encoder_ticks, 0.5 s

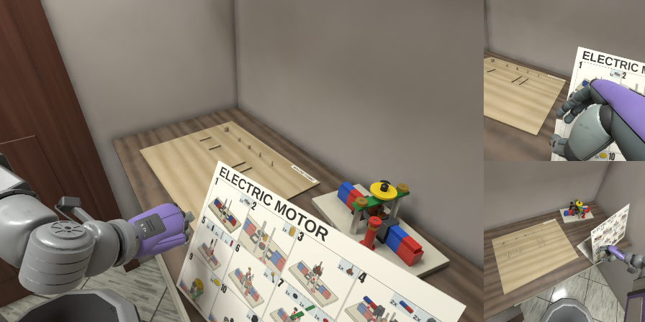R joints 61 80 42 57 -81 -64, 452 -344 164, 21 46 -86, 97 -1 23, 26, tips 15 27 122, 24 68 123, 6 68 123, -9 32 78, -18 32 70. Torso joints 696. Base. Camera 386 -750 584, 41 71 -57, 86 -52 -3
2737,2958,42,2701,1125,1321,26,15,27,122,24,68,123,6,68,123,-9,32,78,-18,32,70,696,0,0,2048

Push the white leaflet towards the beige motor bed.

2826,2802,60,2881,1206,1150,26,15,27,122,24,69,123,6,68,123,-9,32,78,-18,32,70,696,0,0,2048
